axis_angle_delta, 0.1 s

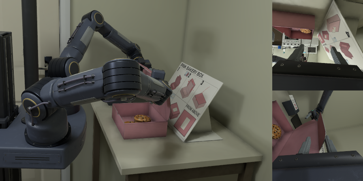R 452 79 264, 2 100 -3, 13 3 99, 41. L 457 417 174, 29 -81 -51, 95 31 5, 80. Base. Camera 278 -1165 587, 8 95 -29, 100 -6 6

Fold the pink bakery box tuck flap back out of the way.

right position: 1.6 0.4 1.3; rotation: -0.23 0.97 0.00 14.9; gripper: 7.7
left position: 0.0 0.0 0.0; gripper: 7.7
base: 0.0 0.0 0.0
